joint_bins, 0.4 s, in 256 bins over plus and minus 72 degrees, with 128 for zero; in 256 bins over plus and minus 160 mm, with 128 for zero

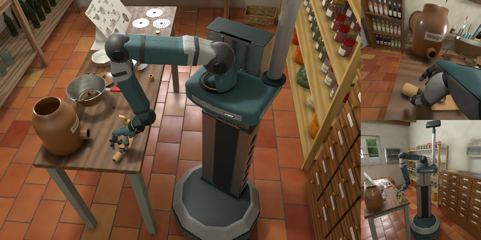R joints 54 72 121 -58 42, 350 -336 53, 47 4 -88, 7 -100 -1, 28, tips 15 17 124, 15 77 125, 6 44 74. Torso joints 870. Base. Camera 829 414 1186, -52 -41 -75, -57 82 -5

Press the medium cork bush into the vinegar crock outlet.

128 135 122 126 127 61 128 132 128 128 125 128 128 128 128 128 128 128 128
